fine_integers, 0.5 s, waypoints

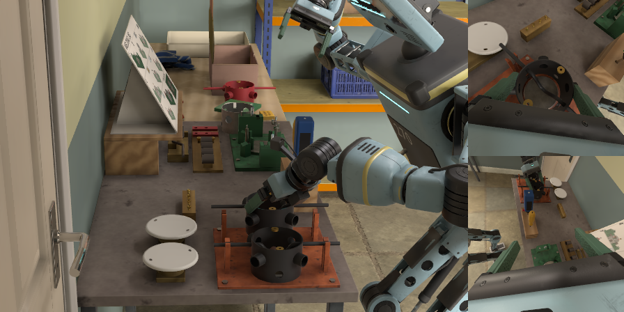R 325 -281 1170, 45 62 -64, 89 -24 40, 110. L 523 166 923, 29 -63 -72, -91 -41 -1, 106. Camera 950 1637 1630, -21 -91 -37, -98 22 2
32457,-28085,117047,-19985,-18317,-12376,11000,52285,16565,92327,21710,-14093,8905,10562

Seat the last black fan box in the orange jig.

32370,-28082,117070,-19983,-18325,-12383,11000,52216,16571,90504,21578,-14147,8950,9300
